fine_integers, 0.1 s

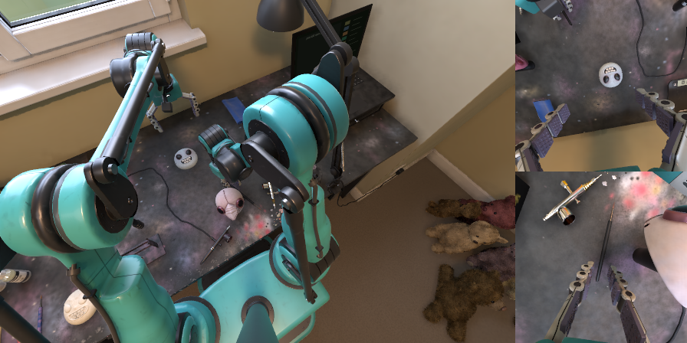R 362 -137 39, -16 -6 -99, -31 95 0, 28. L 590 -69 210, 0 0 -100, 0 100 0, 116. Camera 29 -35 787, 40 -25 -88, -53 -85 0
36208,-13659,3930,4673,-29375,447,2772,58951,-6905,21014,-1,-31399,-25,11600

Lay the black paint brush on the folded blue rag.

36381,-13590,3219,4561,-29356,400,2771,58982,-6899,20998,4,-31411,-16,11600
